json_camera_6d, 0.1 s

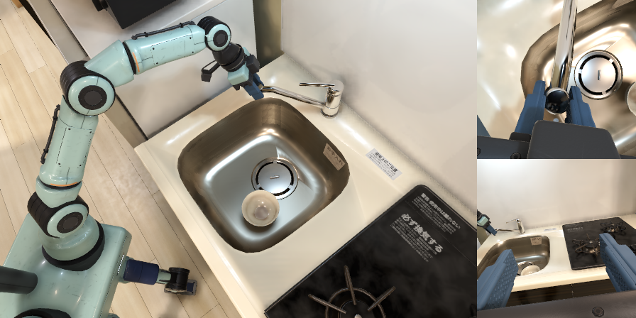R -297 367 376, 84 -50 23, 54 69 -48, 94. L 55 -195 897, 51 41 76, -5 89 -46, 27. Camera 1667, -11 -46 -88
{"right": {"position": [-0.297, 0.367, 0.376], "rotation": [-0.078, -0.529, -0.845, 0.542, 0.689, -0.481], "gripper": 0.094}, "left": {"position": [0.055, -0.195, 0.897], "rotation": [0.861, -0.194, -0.470, -0.048, 0.889, -0.455], "gripper": 0.027}}

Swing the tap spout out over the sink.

{"right": {"position": [-0.297, 0.367, 0.376], "rotation": [-0.078, -0.529, -0.845, 0.542, 0.689, -0.481], "gripper": 0.094}, "left": {"position": [0.055, -0.171, 0.885], "rotation": [0.863, -0.297, -0.409, 0.082, 0.881, -0.467], "gripper": 0.021}}
